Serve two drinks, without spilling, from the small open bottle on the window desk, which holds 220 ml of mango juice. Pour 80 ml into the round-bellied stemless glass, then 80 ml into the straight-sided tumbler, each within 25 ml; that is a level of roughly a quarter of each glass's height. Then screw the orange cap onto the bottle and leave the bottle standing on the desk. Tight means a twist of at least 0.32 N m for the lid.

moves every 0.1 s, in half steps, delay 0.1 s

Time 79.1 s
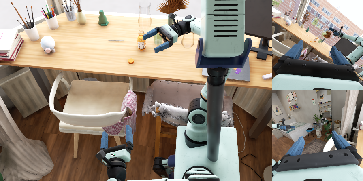C554 R511732476414507449449502586094e594711440 L477742368496507600592462506094e547708300

hold
R500504502502502498500
R499508506503506491500
R500516514505510485500
R499522520510514478500
R501530528512518474500
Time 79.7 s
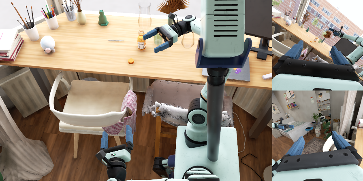C554 R511733477413511452452502587094e593711439 L477742368496507600592462506094e547708300

R502538534513522469500
R503546540512524465500
R504550546510524464500
R505556552508526464500
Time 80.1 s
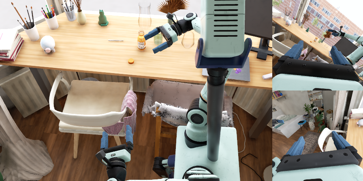C554 R511739482412530464463503593094e592709435 L477742368496507600592462506094e547708300

R506562556508528466500
R507568562506530466500
R508574570505532469500
R509580578503534471500
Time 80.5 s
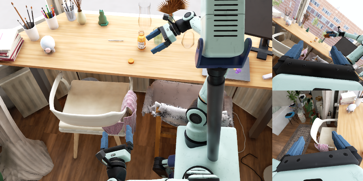C554 R512750492416550481480504598094e586707434 L477742368496507600592462506094e547708300

R509588586501536473500
R510594592500536478500
R510596594501536484500
R509594596501536492500
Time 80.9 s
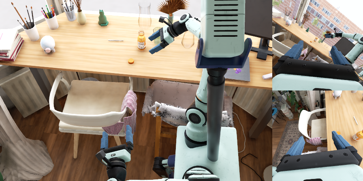C554 R513765507423564498502505600094e578707438 L477742368496507600592462506094e547708300

R509594596502538498500
R507592596503538504500
R505592597503538508500
R503590599506536513500
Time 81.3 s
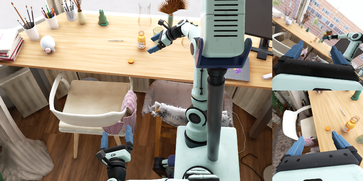C554 R514782523426566515524505597094e564711447 L477742368496507600592462506094e547708300

R501588599509536517500
R501584599513538518500
R499580598516538520500
R498574592518538521500
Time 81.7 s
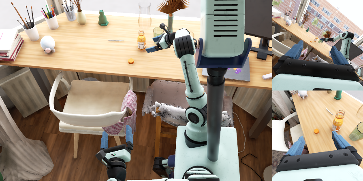C554 R514798541426559533544504590094e548721459 L477742368496507600592462506094e547708300

R497568588520538523500
R495558578520536521500
R494548568519532517500
R493536554518528513500
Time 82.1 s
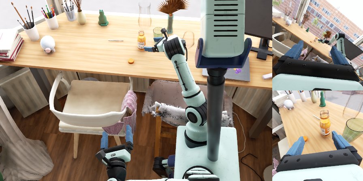C554 R514810556430545555562502578094e540735469 L477742368496507600592462506094e547708300

R495526541516522509500
R496514525512514508500
R498506513
R499500504502504502500
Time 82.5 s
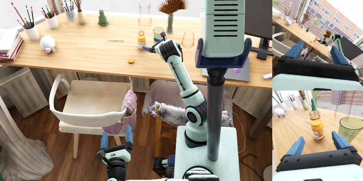C554 R513816564436535568573500569094e536742473 L477742368496507600592462506094e547708300

hold
hold
R498500500
R491504508
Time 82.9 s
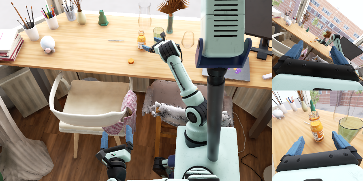C554 R513816565437534569574500567094e535743473 L477742368496507600592462506094e547708300

R483508517
R473514529
R464518539
R455522546
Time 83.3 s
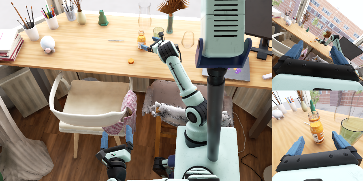C554 R509818568437534569574500568094e534745474 L477742368496507600592462506094e547708300

R450524553
R450522551
R453520547
R464516539
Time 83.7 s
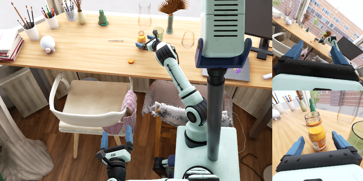C554 R500822577436534569574500568094e532754478 L477742368496507600592462506094e547708300

R473514529
R485508517
hold
hold
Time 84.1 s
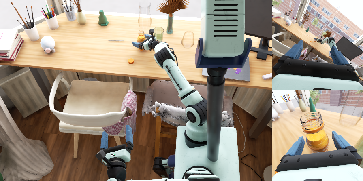C554 R496824582437534569574500568094e531761480 L477742368496507600592462506094e547708300

R500500500500500500460
R500500500500500500460
R500500500500500500460
R500500500500500500460
